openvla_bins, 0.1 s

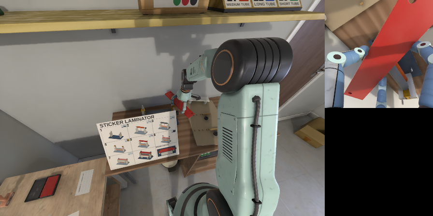R 134 -23 768, -2 57 82, -80 48 -35, 85, tips 0 -27 148, 49 38 146, -48 38 146. Base. Camera 715, 0 -69 -72

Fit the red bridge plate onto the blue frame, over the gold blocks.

120 127 127 126 117 113 124 128 128 128 128 128 128 128 128 128 128 128 128
